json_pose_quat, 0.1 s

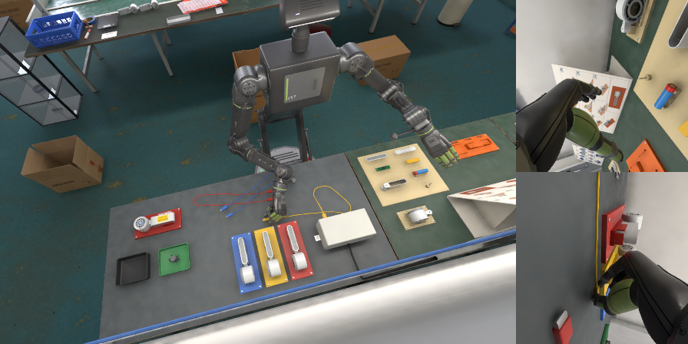R 487 -261 12, 21 -74 -63, 96 26 1, 4, tips 15 33 124, 15 60 126, 6 44 74, -10 40 66, -21 39 60. L 450 494 163, 6 73 -68, -100 9 1, 96, tips 15 12 123, 21 -106 124, 4 -106 125, -13 -107 122, -28 -104 102. Base. Camera 821 -311 1043, -49 5 -87, 23 97 -7
{"right": {"position": [0.487, -0.261, 0.012], "rotation": [0.342, 0.550, 0.718, -0.257], "gripper": 0.004, "thumb": [0.015, 0.033, 0.124], "index": [0.015, 0.060, 0.126], "middle": [0.006, 0.044, 0.074], "ring": [-0.010, 0.040, 0.066], "little": [-0.021, 0.039, 0.060]}, "left": {"position": [0.450, 0.494, 0.163], "rotation": [0.293, -0.616, 0.678, 0.273], "gripper": 0.096, "thumb": [0.015, 0.012, 0.123], "index": [0.021, -0.106, 0.124], "middle": [0.004, -0.106, 0.125], "ring": [-0.013, -0.107, 0.122], "little": [-0.028, -0.104, 0.102]}, "base": [0.000, 0.000, 0.000]}

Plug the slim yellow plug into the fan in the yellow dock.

{"right": {"position": [0.486, -0.261, 0.007], "rotation": [0.341, 0.550, 0.718, -0.258], "gripper": 0.001, "thumb": [0.016, 0.034, 0.124], "index": [0.016, 0.056, 0.125], "ring": [-0.010, 0.040, 0.067], "little": [-0.021, 0.039, 0.059]}}
